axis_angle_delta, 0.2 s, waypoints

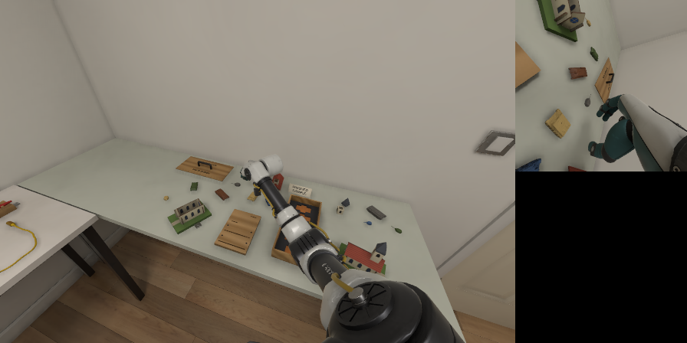R 615 -505 91, 27 -48 -83, 89 45 3, 48, tips 15 16 124, 24 78 126, 6 78 126, -10 41 66, -22 39 59. Base. Head -40 34. Camera 82 -62 649, 60 -53 -60, -64 -76 3

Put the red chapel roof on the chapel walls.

position: -1.5 -5.7 -0.6; rotation: -0.34 -0.17 0.92 3.2; gripper: 4.8; thumb: 0.0 0.0 0.0; middle: 0.0 0.0 0.0; ring: 0.0 0.0 -0.1; little: 0.1 0.0 0.0
base: 0.0 0.0 0.0
